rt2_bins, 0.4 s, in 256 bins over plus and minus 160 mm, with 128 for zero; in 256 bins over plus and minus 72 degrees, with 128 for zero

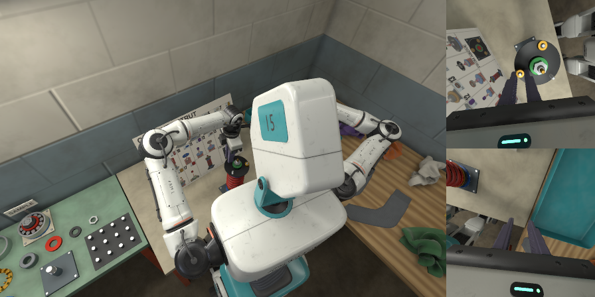R 372 -349 1028, 0 0 -100, 36 -93 0, 36. L 408 -47 1024, 0 0 -100, -100 9 0, 18. Base. Camera -102 238 1856, 54 -27 -80, -42 -91 2

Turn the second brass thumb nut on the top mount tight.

0 128 128 128 128 128 128 184 131 125 128 127 127 45 237 128 128 128
